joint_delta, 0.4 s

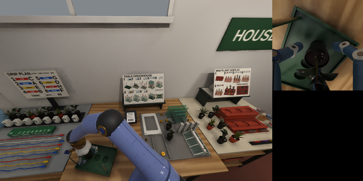R joints -48 50 18 89 -20 45 91, 318 455 59, 0 0 -100, 96 -28 0, 67, tips 0 -42 147, 36 20 147, -36 20 147. Torso joints 584. Base. Camera 27 143 804, 81 -8 -58, -9 -100 0

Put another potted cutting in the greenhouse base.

R505469508500512530492501t500500500i500501499m500500500
